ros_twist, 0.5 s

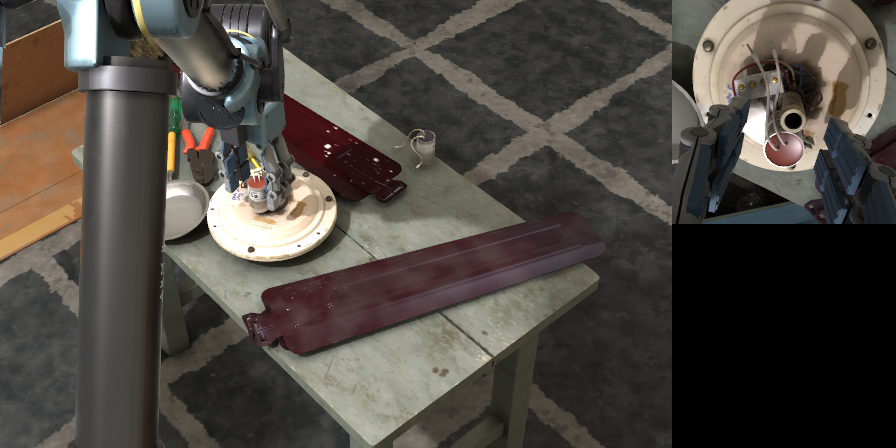R 251 724 590, 0 0 -100, 89 -46 0, 60. Camera 506 -399 1643, -9 70 -71, 100 9 -4

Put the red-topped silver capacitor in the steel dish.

twist: {linear: {x: 0.000, y: 0.000, z: 0.000}, angular: {x: 0.00, y: 0.00, z: 0.00}}
gripper: {position: 0.000}
